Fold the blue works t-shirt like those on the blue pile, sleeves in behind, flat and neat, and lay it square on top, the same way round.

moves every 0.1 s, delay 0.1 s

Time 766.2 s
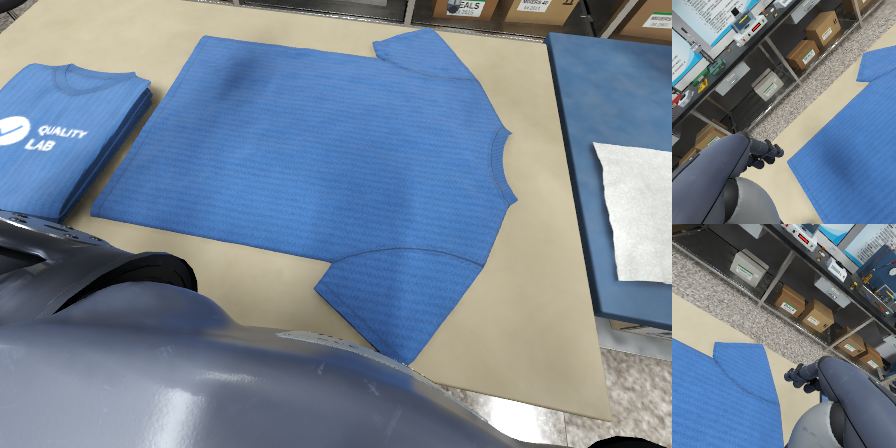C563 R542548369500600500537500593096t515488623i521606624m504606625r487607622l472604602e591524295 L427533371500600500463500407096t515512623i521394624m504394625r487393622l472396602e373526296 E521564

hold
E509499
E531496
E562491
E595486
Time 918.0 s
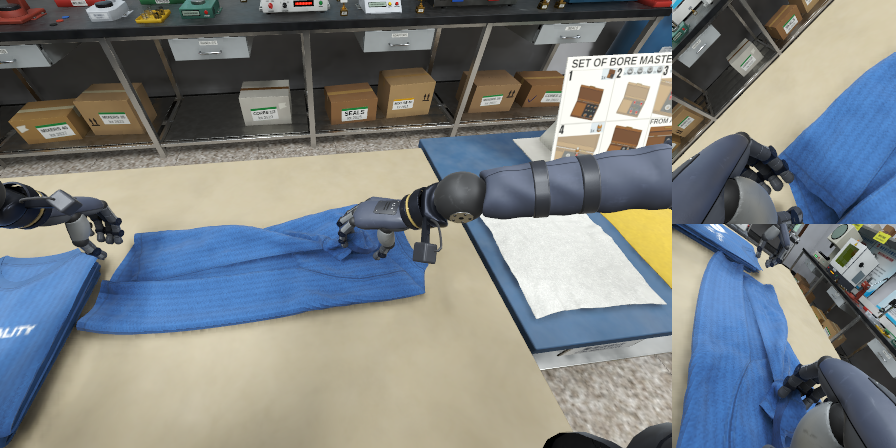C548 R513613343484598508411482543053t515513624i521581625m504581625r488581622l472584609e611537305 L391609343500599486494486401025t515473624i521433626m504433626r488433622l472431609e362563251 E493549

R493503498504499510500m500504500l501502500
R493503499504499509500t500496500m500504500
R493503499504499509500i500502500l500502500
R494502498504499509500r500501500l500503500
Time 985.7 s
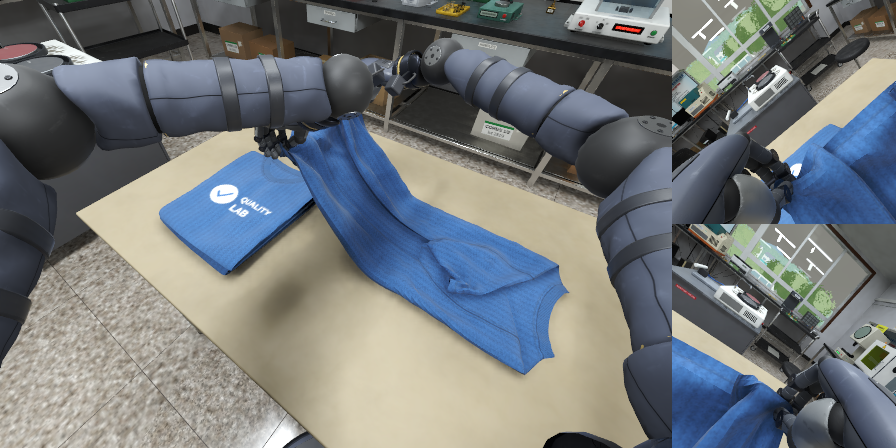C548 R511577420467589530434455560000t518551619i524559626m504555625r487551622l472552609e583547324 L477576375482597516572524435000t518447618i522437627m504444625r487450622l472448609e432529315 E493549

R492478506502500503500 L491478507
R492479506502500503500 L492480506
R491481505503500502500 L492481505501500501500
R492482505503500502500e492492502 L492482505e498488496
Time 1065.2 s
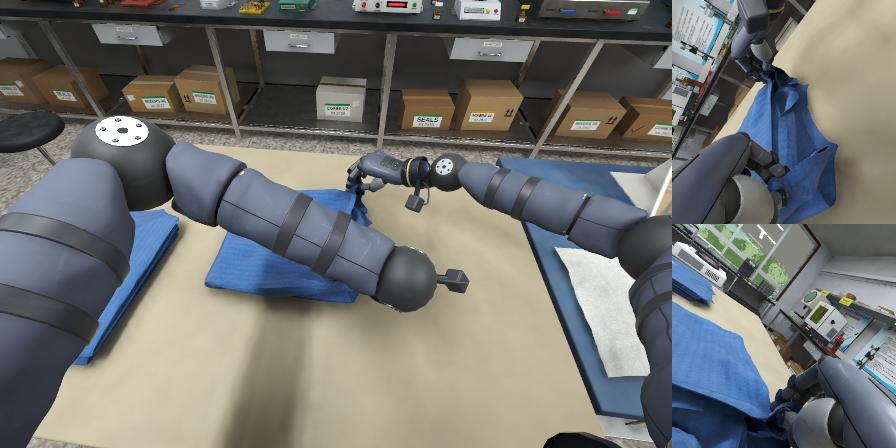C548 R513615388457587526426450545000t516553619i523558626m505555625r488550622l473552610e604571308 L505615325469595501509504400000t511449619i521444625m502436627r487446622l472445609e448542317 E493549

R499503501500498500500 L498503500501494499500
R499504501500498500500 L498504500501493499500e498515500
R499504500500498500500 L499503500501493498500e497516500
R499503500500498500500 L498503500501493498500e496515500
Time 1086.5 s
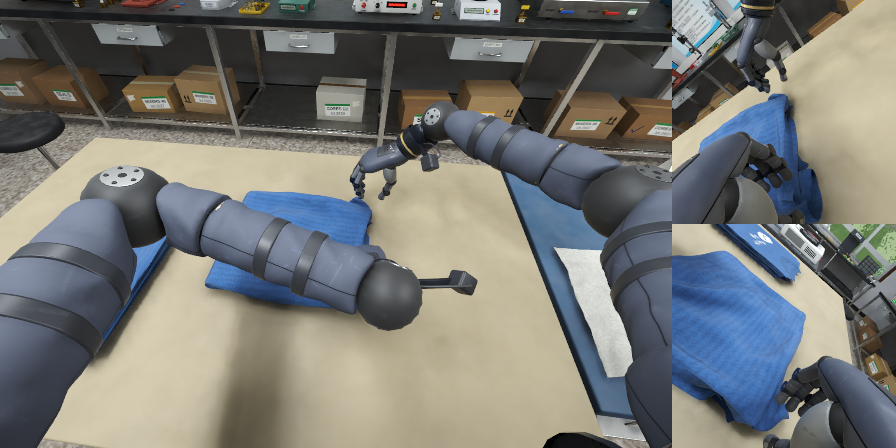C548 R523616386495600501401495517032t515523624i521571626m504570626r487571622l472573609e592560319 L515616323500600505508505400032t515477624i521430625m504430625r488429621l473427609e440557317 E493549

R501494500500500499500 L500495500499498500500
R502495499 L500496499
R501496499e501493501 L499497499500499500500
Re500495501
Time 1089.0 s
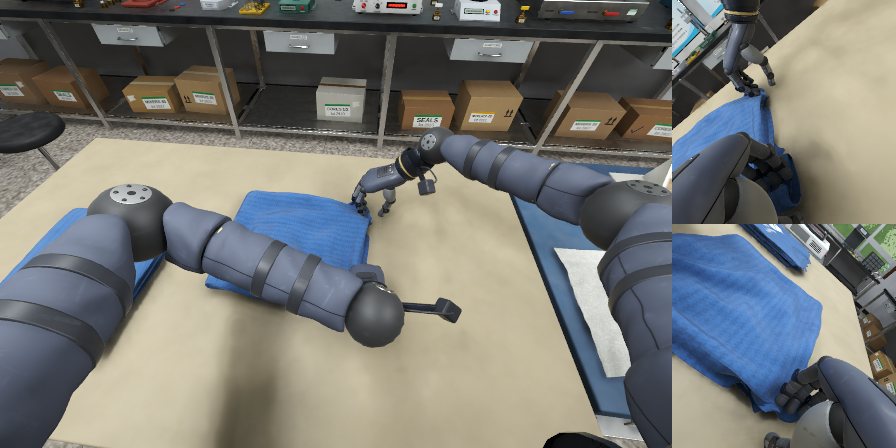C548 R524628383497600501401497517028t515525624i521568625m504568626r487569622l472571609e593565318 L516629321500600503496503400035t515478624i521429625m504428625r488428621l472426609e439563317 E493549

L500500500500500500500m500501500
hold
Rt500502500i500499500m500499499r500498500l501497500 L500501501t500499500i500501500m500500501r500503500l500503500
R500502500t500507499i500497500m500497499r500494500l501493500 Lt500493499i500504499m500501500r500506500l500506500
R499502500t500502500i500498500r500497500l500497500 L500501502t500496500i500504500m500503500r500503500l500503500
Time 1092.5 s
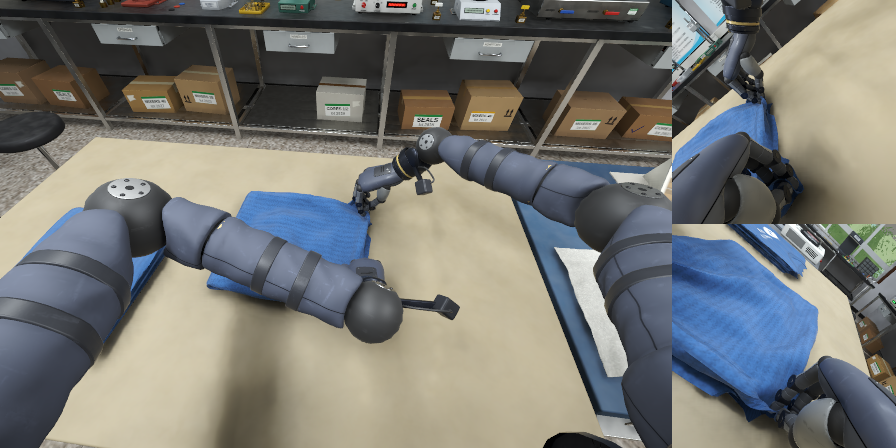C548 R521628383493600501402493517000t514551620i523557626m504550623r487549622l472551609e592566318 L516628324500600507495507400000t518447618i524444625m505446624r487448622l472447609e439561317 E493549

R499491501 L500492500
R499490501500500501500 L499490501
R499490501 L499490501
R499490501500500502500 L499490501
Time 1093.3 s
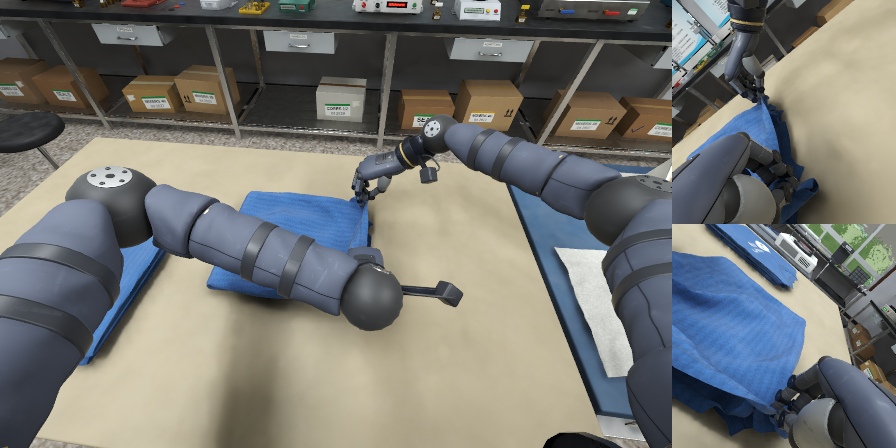C548 R520619384488599502402488516000t514551620i523557626m504550623r487549622l472551609e593563317 L514619325500600507495507400000t518447618i524444625m505446624r487448622l472447609e437557317 E493549

R496490503500500505500 L496490502500500502500e498488501
R496491503500500505500 L495490503500500502500e496488501
R495491503501500504500 L494491504
R494492504501500504500 L494492503500500502500
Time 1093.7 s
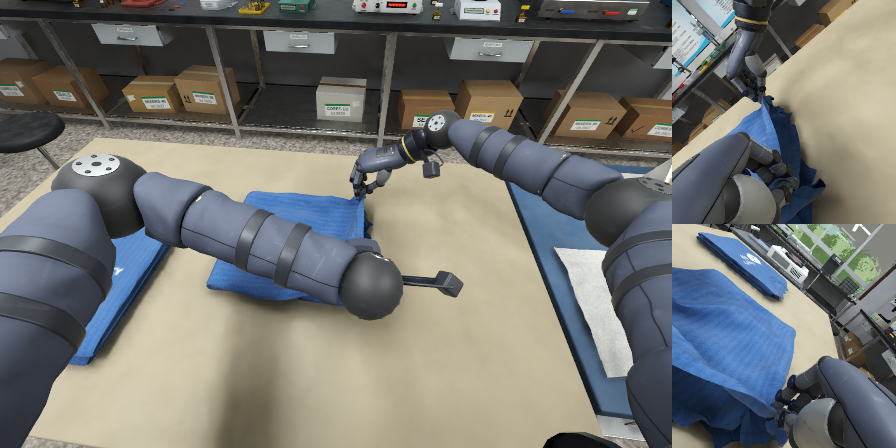C548 R518615385481598503403481516000t514551620i523557626m504550623r487549622l472551609e594564317 L512615326497600507496507400000t518447618i524444625m505446624r487449622l472447609e436553317 E493549

R494492504501500504500 L494492503
R495493504500500504500 L494493504501500502500
R495494503500500503500 L494494504
R496496503501500503500 L495495503500499501500
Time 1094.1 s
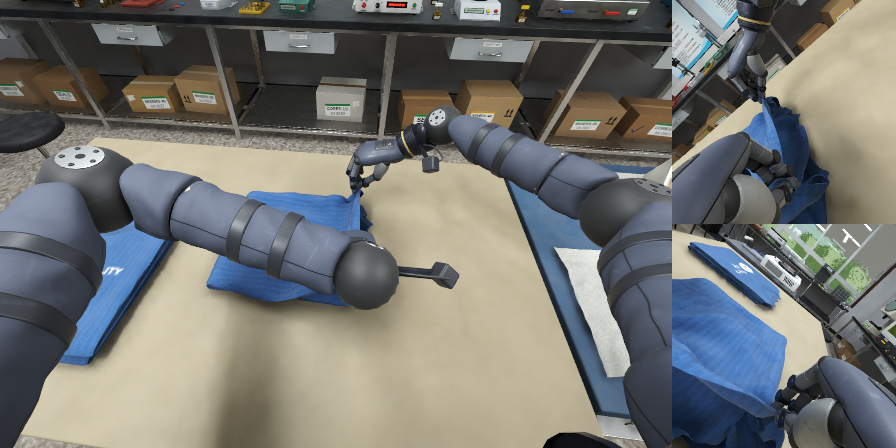C548 R515612387475597504405475516000t514551620i523557626m504550623r487549622l472551609e592565318 L509612328494600508495507400000t518447618i524444625m505446624r487449622l472447609e434551317 E493549

R497496503 L496496502
R498498501500500501500 L498497501500500501500
hold
hold
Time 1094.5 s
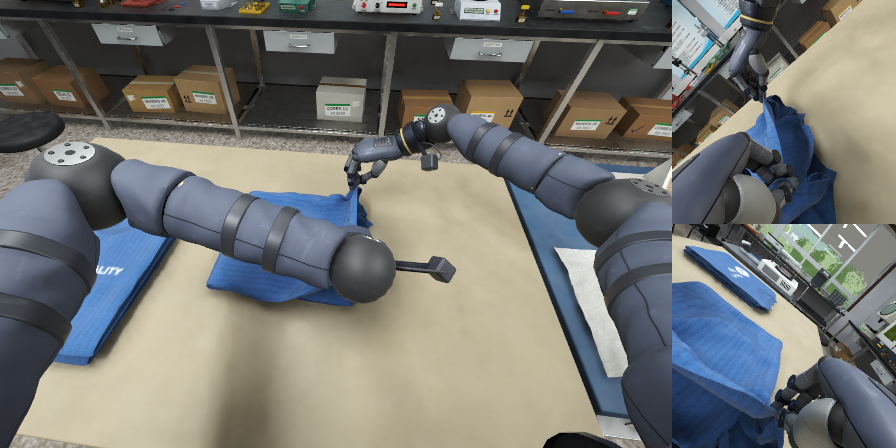C548 R514611388473596505405473516000t514551620i523557626m504550623r487549622l472551609e592565318 L508610329493599507496507400000t518447618i524444625m505446624r487449622l472447609e432549317 E493549

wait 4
R500502500 L500502500
R500504501500500501500 L500505500
R500506501 L499507500501500500500
R500508500500500501500 L499508500502500500500
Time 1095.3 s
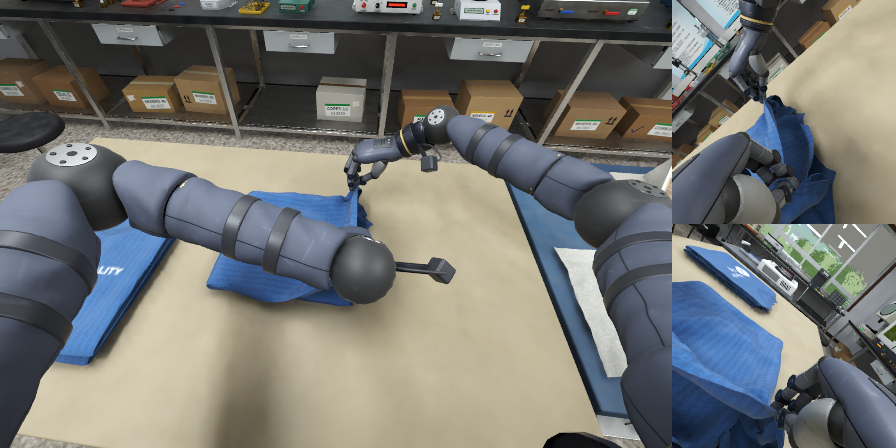C548 R514612388472596505405472516000t514551620i523557626m504550623r487549622l472551609e591566318 L508611329493599507496507400000t518447618i524444625m505446624r487449622l472447609e432550317 E493549

R500509500500501502500 L499509499
R501509500 L499509499501500500500
R501510500501500502500 L499510500502500500500
R500511500 L499510500502500500500
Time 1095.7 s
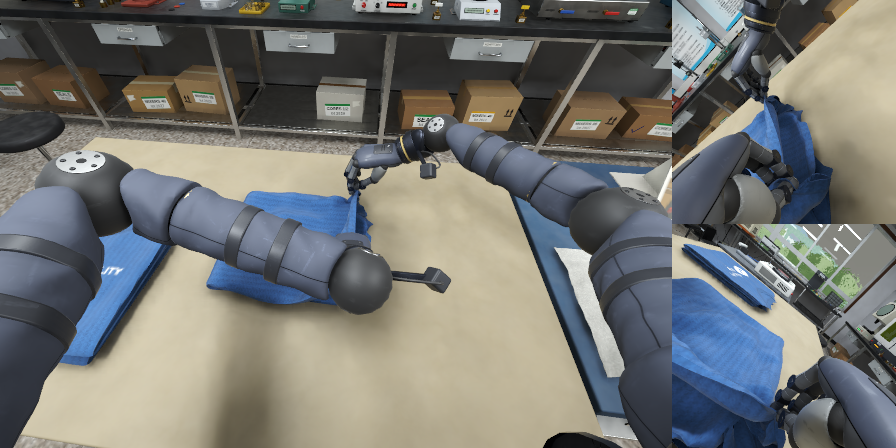C548 R514615388470595505406470516000t514551620i523557626m504550623r487549622l472551609e591568317 L508615329493599510496509401000t518447618i524444625m505446624r487449622l472447609e433552317 E493549

R500510500500500502500e498504500 L499510500502500499500
R500509500 L499510500
R501509500500500501500 L499509500501500500500
R501508500500500501500 L500508500502500500500
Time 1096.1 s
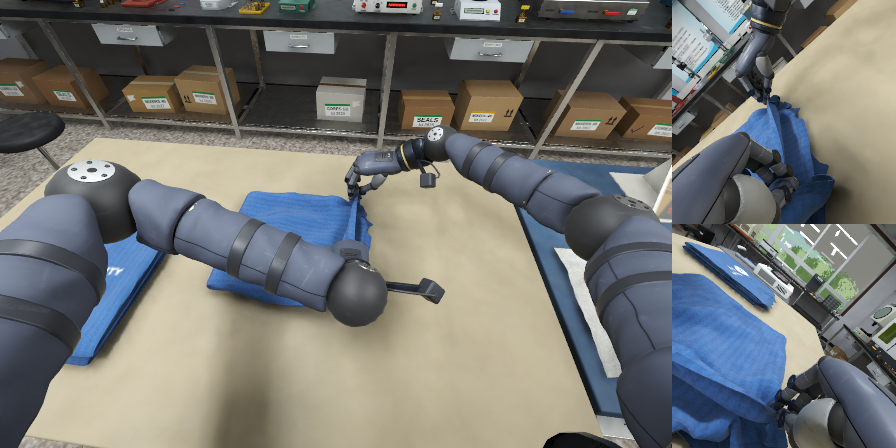C548 R514620388468595505407467516000t514551620i523557626m504550623r487549622l472551609e590571317 L507620329494599512496512401000t518447618i524444625m505446624r487449622l472447609e433555317 E493549

R501507501501500501500 L500507500e503502500
R500505500t506526484 L499505500t502479487i495522490e502500500
R500502500500500501500t504516491i497484493m500498499r500504500l499504500 L499502500t501488494i496516493m500504497r500497500l500497500
R501500500t502494501i497497498m500508501r500511500l499510501 L500500499t499508503i497504498m500496500r500492500l501493500
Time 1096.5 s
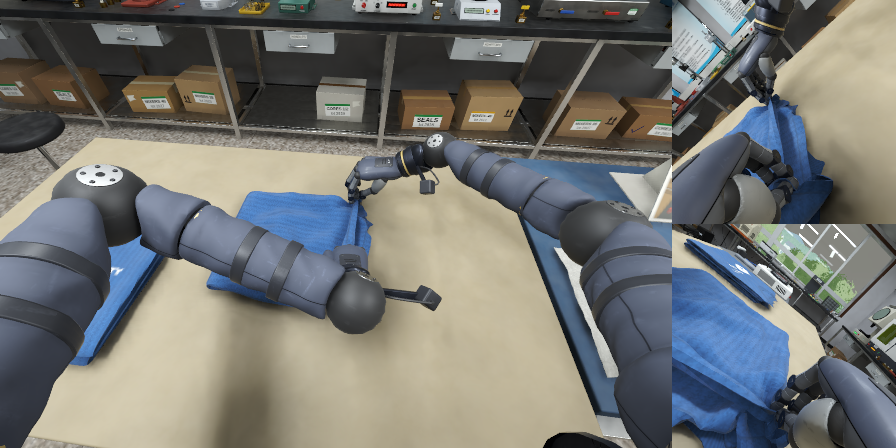C548 R514623388467594506407466516000t514551620i523557626m504550623r487549622l472551609e590573316 L507623329494599514496514401000t518447618i524444625m505446624r487449622l472447609e433556317 E493549

Rt501479505i498507500m500513502r500515500l500513500 L500500498t498523506i497493500m499490501r500490500l501491500
R502500499t501475505i498509500m500513502 L500499498t498527507i498491500m500489502r500492499l500491500
Rt502474505i498508500m500510502r500508500l501507499 Lt499527506i498491500m500490501r500492500l500492500
R501499500t500489501i499504500l500505500 L500499499t499511501i500495500m500496500l500494500
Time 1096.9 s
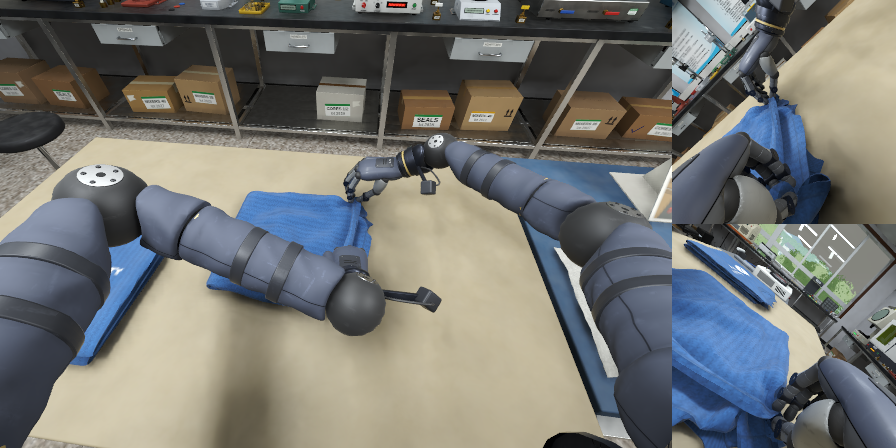C548 R515623388466594506407465516010t515536624i522562625m504561625r487563621l472563609e590574316 L507623328494599514496514401011t516464623i521438625m504438625r487440622l473438609e434556317 E493549

R501499500t500499500l500503500 L500500498t500501500i500499500m500499500l500496500
R502499500i500499500 L500500498i500501500m500501500
Lt500497500i500501500m500501500
R501499500 L500499499m500501500
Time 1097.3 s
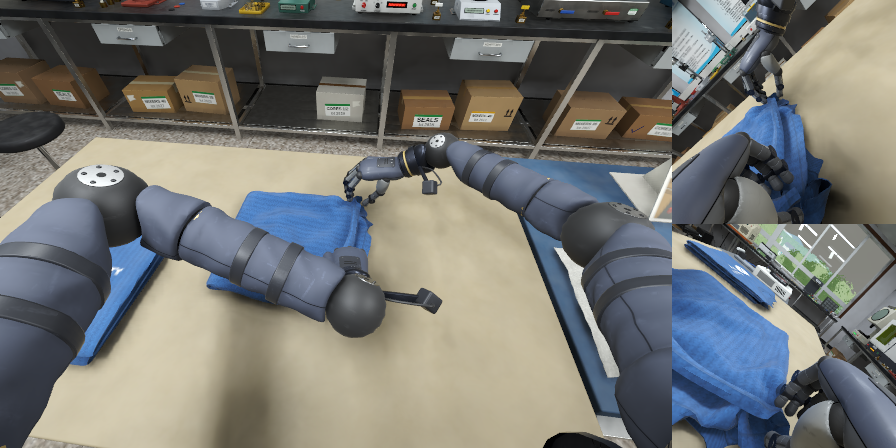C548 R515623388466594506407466516023t515527625i521566626m504565625r487566621l472568609e591573316 L507623328494599514496514401025t515473624i521434625m504434625r487434622l473432609e434557317 E493549

hold
hold
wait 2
R501499499500500499500t500496500i500504500m500504500r500504500l500504500 L499498498t500504500i500496500m500496500r500496500l500496500
R502497499500500498500 L499497497
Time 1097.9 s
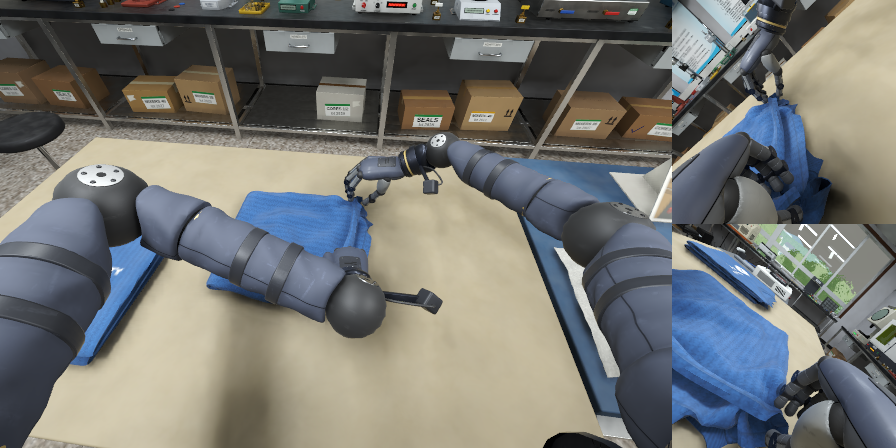C548 R516623388466594506407466516022t515528625i521565626m504565625r487566621l472568609e591573316 L507623328494599514496514401022t515472624i521434625m504434625r487434622l472432609e434556317 E493549

R502496500500500498500t500497500 L499496496499499499500i500497500
R502495499499500498500 L500496496
R502496499499500497500 L500496496498500499500
R502496499500500497500 L500496496498500498500
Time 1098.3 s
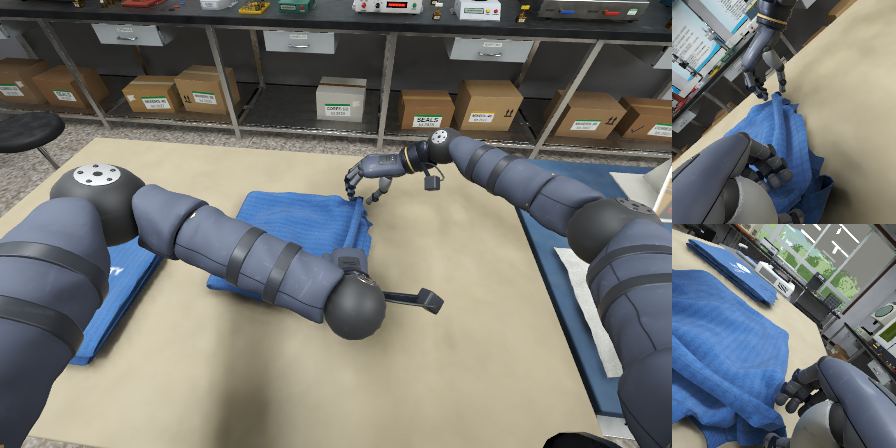C548 R517621388469595505406469516029t515524625i521569626m504569625r487570622l472571609e592572316 L507621326495599513497512401030t515476624i521431625m504431625r487430622l472428609e433556317 E493549

R502496499500500498500 L499496496
R501496500500500498500t500497500i500503500m500503500r500503500l500503500 L499496497499499499500t500504500i500496500m500496500r500496500l500496500
R501496500500500498500t500491500i500509500m500510500r500509500l500509500 L500495498499496499500t500509500i500491500m500491500r500491500l500491500
R500496499499500498500m500509500 L501493500499493499500
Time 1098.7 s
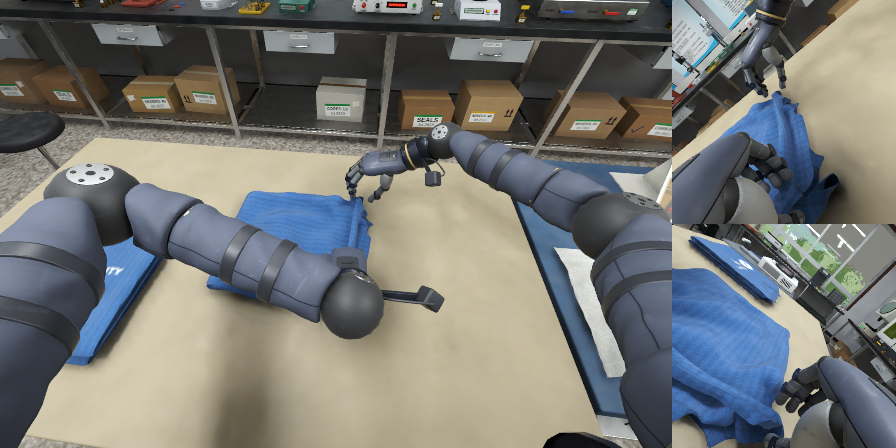C548 R518619388473596505405472516032t515523625i521571626m504570626r487572622l472573609e592570317 L507619325497599510498510401033t515477624i521429625m504429625r487429622l472426609e432556317 E493549

R501495499499499498500 L502492500499491499500
R500495500500499498500 L502491500498490499500e509499501
R500495500500500498500 L502491501498489499500e509499501
R500495499500500498500 L501491501499488498500e508498501
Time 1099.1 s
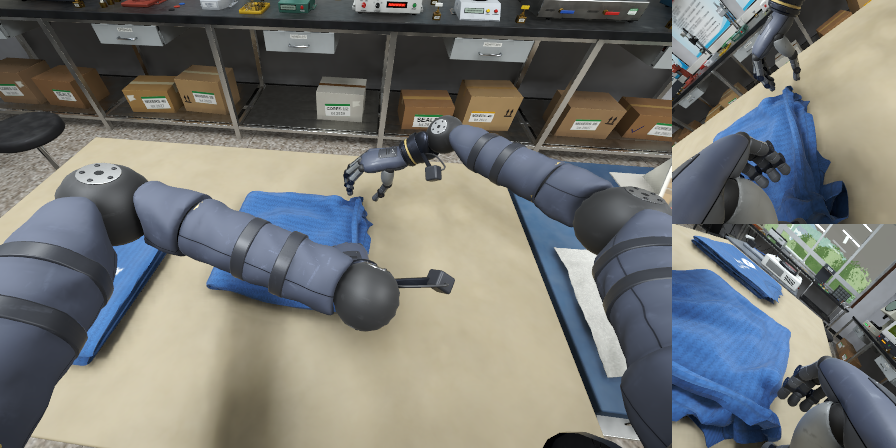C548 R518617387476597504404475516047t515516625i521578626m504578626r487579622l472580609e592568317 L507615325497600508512508401048t515484624i521422625m504422626r487422622l472419609e435556317 E493549

R500495499500500497500 L501494500498487498500e510497501
R500495499499500497500 L501495501498487499500e511497501
R500495500499499498500 L501497501499486500500
R500495500500499498500 L501498501500486500500
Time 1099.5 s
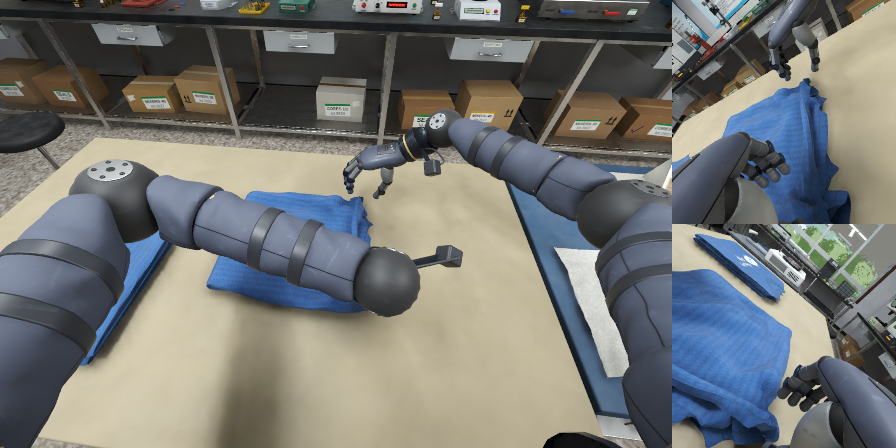C548 R518615387479598503403479515047t515516625i521578626m504578626r487579622l472580609e592565318 L508613325498600505532505405048t515484624i521422625m504422626r487422622l472419609e439555317 E493549

R499496499500500497500 L501499501500486500500
R499496499500500497500 L501499501500485500500
R499496499500500497500 L501499501500485499500e512499500
R499497499499500497500 L501499501500485500500e513488501
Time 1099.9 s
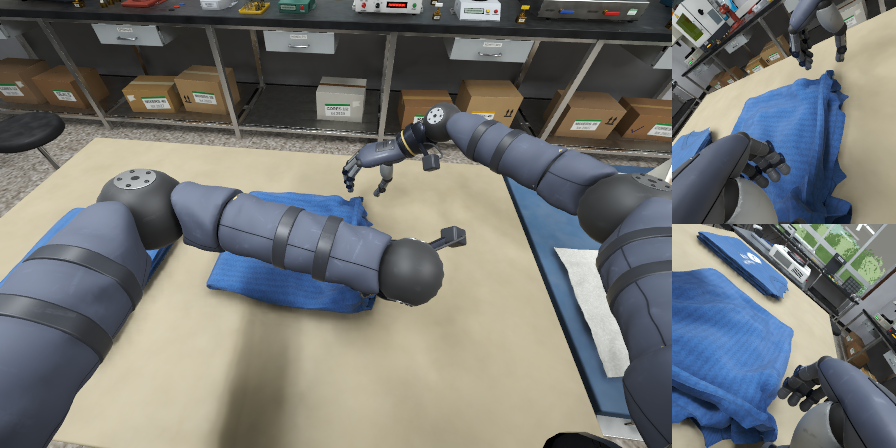C548 R518614387483599503403483515047t515516625i521578626m504578626r487579622l472580609e592563318 L508612325498600504553505415048t515484624i521422625m504422626r487422622l472419609e444558317 E493549

R499498498499499497500 L501499502500485500500e513485501
R500498498500499497500e498494502 L502499502500485500500e514488501
R499498499500499497500e498492502 L501500502500485500500e512490500
R499497500500500497500 L500499502500486500500e511491499
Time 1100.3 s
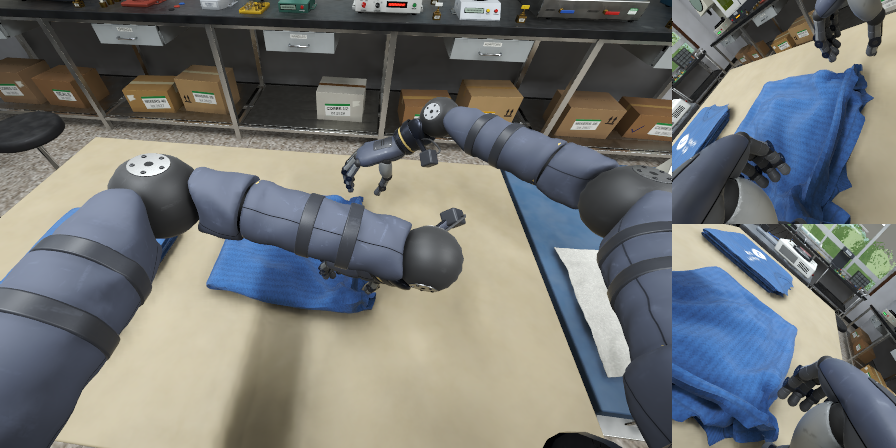C548 R518613386488599502402488514047t515516625i521578626m504578626r487579622l472580609e591561319 L509612326497600503571505429048t515484624i521422625m504422626r487422622l472419609e450553317 E493549

R499499499499500497500e497497502 L501499501499487499500e509492499
R499499499500500498500e499500501 L501500501499487499500e509492500
R499500498500499498500 L500500502500487500500e510496499
R499497500500499498500 L500499502500487500500e508495499
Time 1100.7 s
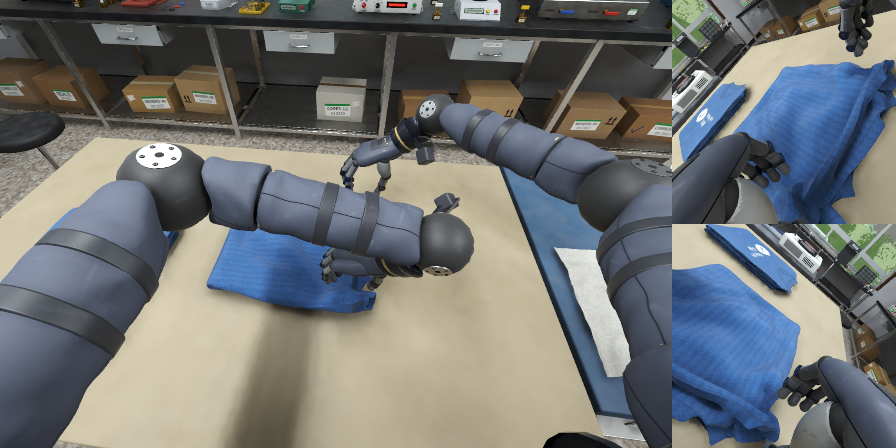C548 R518612386492600501401492514047t515516625i521578626m504578626r487579622l472580609e590559320 L509612327497600502584504445048t515484624i521422625m504422626r487422622l472419609e454550317 E493549

R499500499499500497500 L500500501500488500500
R499500499e498499501 L500500502500490500500e506496499
R498500499500500498500e499500500 L500500502500491500500
Re499498501 L501499501500492500500e504497500
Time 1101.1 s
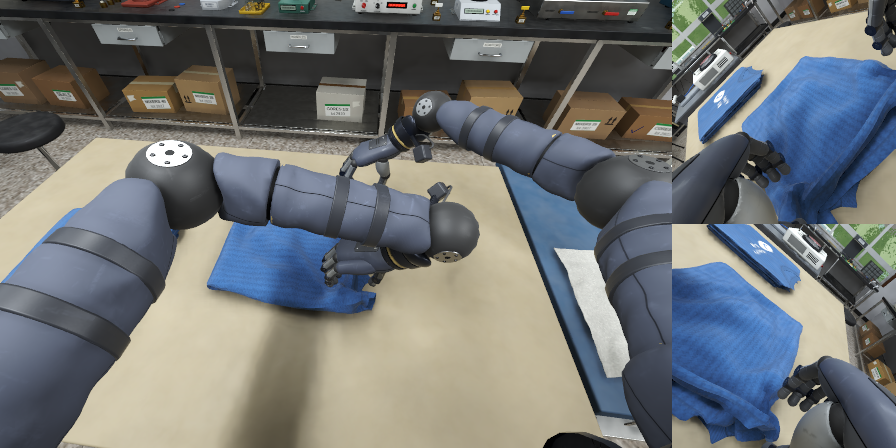C548 R518612386495600500401495514047t515516625i521578626m504578626r487579622l472580609e589558321 L509612328497600502592504461048t515484624i521422625m504422626r487422622l472419609e458548316 E493549

R499499499500499499500 L501500500500495500500
R500499499
hold
hold
hold
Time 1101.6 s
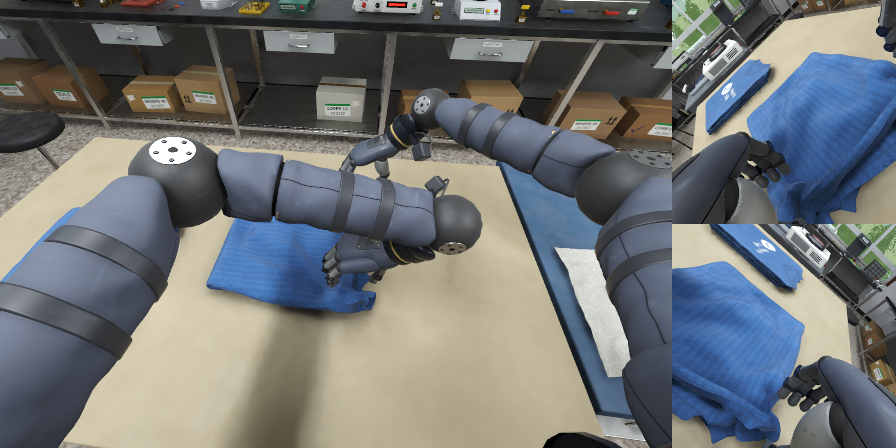C548 R517612385496600500401496513047t515516625i521578626m504578626r487579622l472580609e588557321 L510612328496600502594504467048t515484624i521422625m504422626r487422622l472419609e459547316 E493549

L502501499t500494500i500504500m500505500r500505500l500504500
L504502499t500493500i500512500m500512500r500512500l500512500
L506503499
L508504499t500495500i500505500m500506500r500506500l500505500
L508505499500500499500t500496500i500503500m500502500r500502500l500502500
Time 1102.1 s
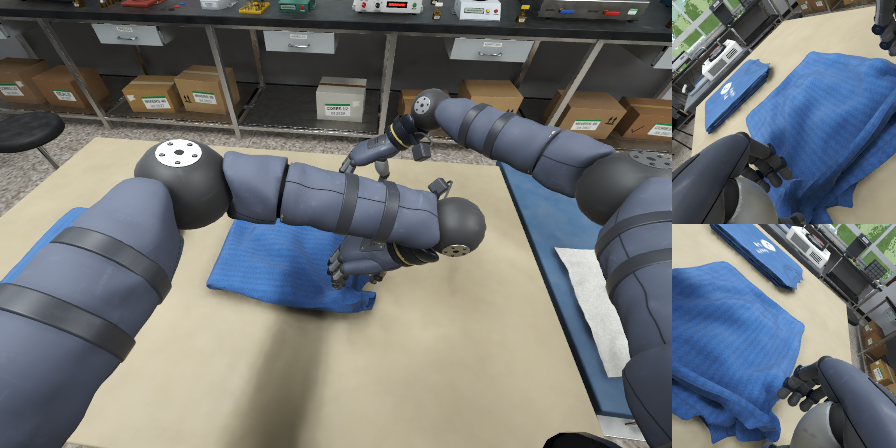C548 R517612385496600500401496513047t515516625i521578626m504578626r487579622l472580609e588557321 L511612327496600502594504467032t515479624i521431625m504431626r487431622l472429609e461548316 E493549

L508506499t500496500i500501500m500501500
L508507499m500502500
L508507499t501488497i500507498m500504498e506510498
L507508499t500498500i500501500m500500499e505512498
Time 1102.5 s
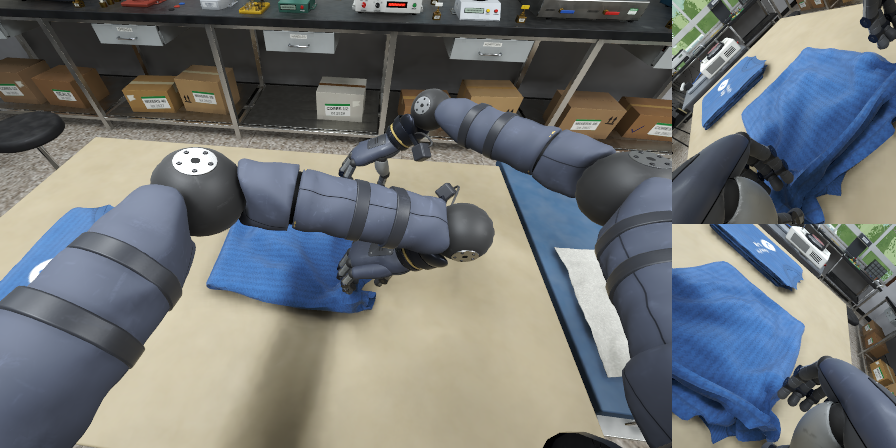C548 R517612385496600500401496513047t515516625i521578626m504578626r487579622l472580609e588557321 L515615327497600501594503467026t515474625i521433625m504434626r487433622l472431609e464550315 E493549

L505509500i500499500m500499500e504509498
L504509500e503508498
L503511499e503511498
L503511499e501511498
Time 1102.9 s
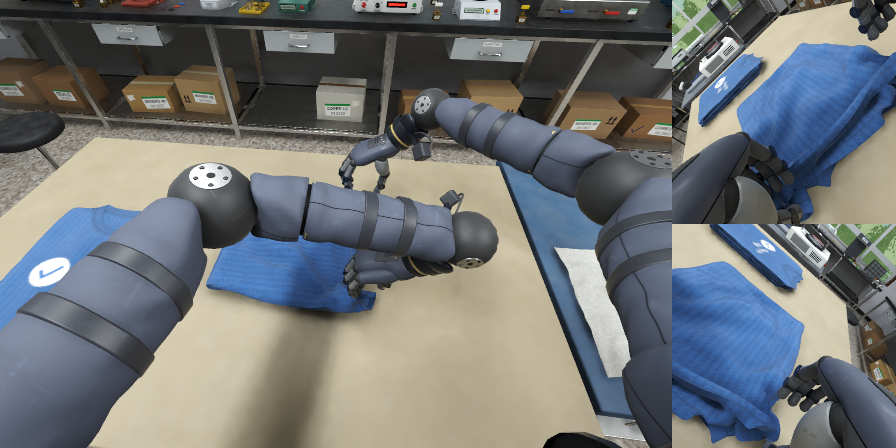C548 R517612385496600500401496513047t515516625i521578626m504578626r487579622l472580609e588557321 L517619327497600501594503467022t515472624i521434625m504434625r487433622l472431609e466555314 E493549

L502511500t500501500e501511498
L501511500e500511498
L500510499499500500500e500511498
L500509500
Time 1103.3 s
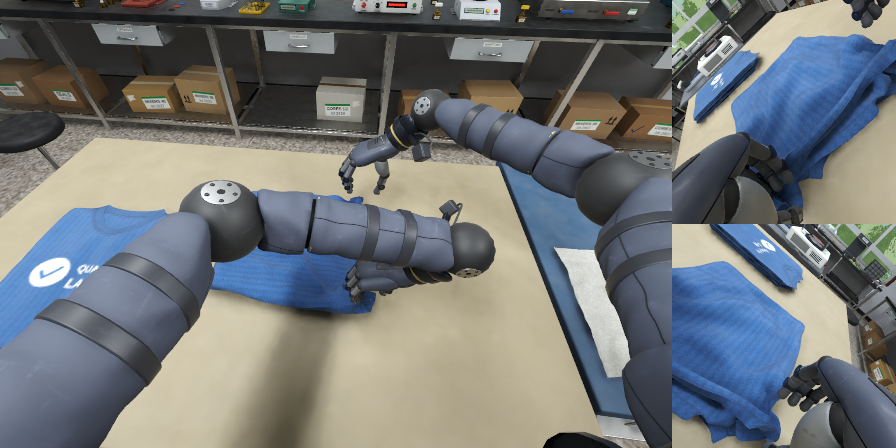C548 R517612385496600500401496513047t515516625i521578626m504578626r487579622l472580609e588557321 L518624327497600501594503467024t515473624i521434625m504434625r487433622l472431609e467560313 E493549

L500508500
L500506500
L500505500t500498500i500502500m500502500r500502500l500502500
L499503500t500492498r500505500l500505500e498505500
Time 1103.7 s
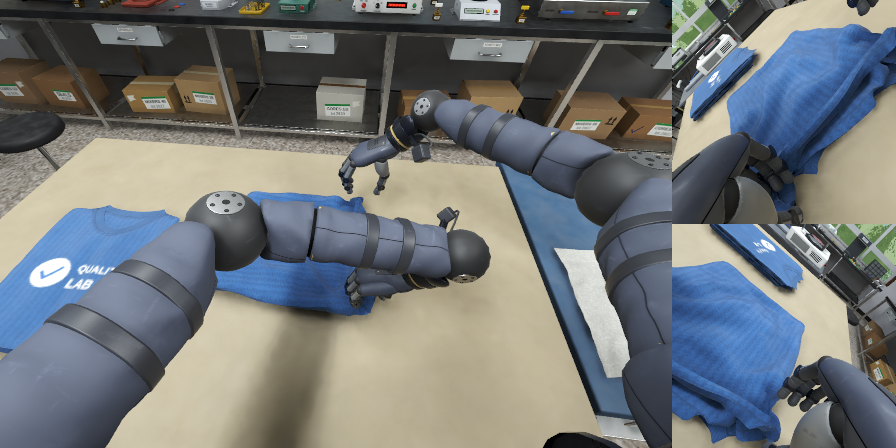C548 R517612385496600500401496513047t515516625i521578626m504578626r487579622l472580609e588557321 L518628327497600501594503467024t515473624i521434625m504434625r487433622l472431609e467563312 E493549

L498501500t500496500m500503500r500504500l500504500
Lt500494499i500502500r500505500l500505500
L499500500t502482494i500510497m500505498
L499501500501500501500t504467484i499518493m500509496r500504500l501503500
